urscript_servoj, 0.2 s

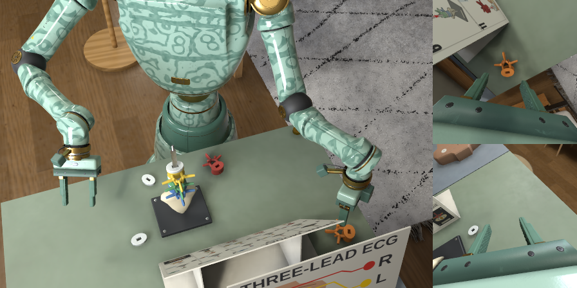R joints 54 36 -61 100 51 -81 -108, 595 -171 145, 63 9 -77, 15 -99 0, 61. L joints 37 18 31 83 52 -137 84, 479 528 119, 14 7 -99, -92 39 -10, 68. Torso joints 325. Base. Camera 1144 300 1218, -59 -11 -80, -19 98 0
servoj([0.9480, 0.6345, -1.0638, 1.7489, 0.8853, -1.4055, -1.8819]) # right
rq_move(114) # right
servoj([0.6390, 0.3195, 0.5458, 1.4408, 0.9154, -2.3986, 1.4645]) # left
rq_move(98) # left
set_torso([0.325])
set_base([0.000, 0.000, 0.0000])

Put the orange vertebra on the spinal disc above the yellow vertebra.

servoj([0.7464, 0.3559, 0.5480, 1.1489, 0.7707, -2.2979, 1.6722]) # left
